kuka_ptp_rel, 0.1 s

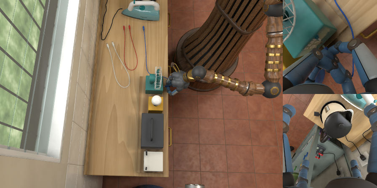R joints -18 104 73 139 -109 -93 -81, 333 -509 345, 5 0 -100, 75 -66 4, 195, tips 0 -110 179, 109 0 179, 0 109 179, -109 0 179. L joints 67 59 -99 117 50 -65 105, 682 185 39, 43 -33 -84, -60 -80 0, 5, tips 0 6 163, -26 0 111, -2 -19 161, 16 0 142. Torso joints 331. Base. Camera 1139 536 1560, -18 -25 -95, -83 56 1

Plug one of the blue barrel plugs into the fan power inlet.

L: PTP_REL {A1 -0.19, A2 0.17, A3 0.15, A4 0.10, A5 0.40, A6 -0.05, A7 -0.32}
L: GRIP(0.0)
